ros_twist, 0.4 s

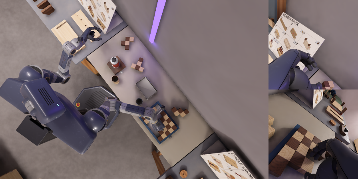R 265 -572 59, 3 -4 -100, -30 -95 3, 39, tips 15 20 124, 24 74 125, 6 74 125, -10 40 63, -22 40 56. L 531 131 262, 53 -63 -57, -77 -64 0, 39, tips 15 -20 124, 24 -74 126, 6 -73 125, -10 -40 66, -21 -39 59. Base. Camera 264 -341 1457, 8 5 -100, 57 -82 0

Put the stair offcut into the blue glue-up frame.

right_twist: {linear: {x: 0.117, y: -0.074, z: 0.091}, angular: {x: -0.03, y: -0.17, z: -0.01}}
right_gripper: {position: 0.080}
right_thumb: {thumb_x: 0.000, thumb_y: -0.048, thumb_z: 0.000}
right_index: {index_x: 0.000, index_y: 0.045, index_z: 0.000}
right_middle: {middle_x: 0.000, middle_y: 0.048, middle_z: 0.000}
right_ring: {ring_x: 0.000, ring_y: 0.000, ring_z: 0.003}
right_little: {little_x: -0.001, little_y: 0.000, little_z: 0.003}
left_twist: {linear: {x: 0.000, y: 0.000, z: 0.000}, angular: {x: 0.00, y: 0.00, z: 0.00}}
left_gripper: {position: 0.039}
left_thumb: {thumb_x: 0.000, thumb_y: 0.000, thumb_z: 0.000}
left_index: {index_x: 0.000, index_y: 0.000, index_z: 0.000}
left_middle: {middle_x: 0.000, middle_y: 0.000, middle_z: 0.000}
left_ring: {ring_x: 0.000, ring_y: 0.000, ring_z: 0.000}
left_little: {little_x: 0.000, little_y: 0.000, little_z: 0.000}
cmd_vel: {linear: {x: 0.000, y: 0.000}, angular: {z: 0.000}}
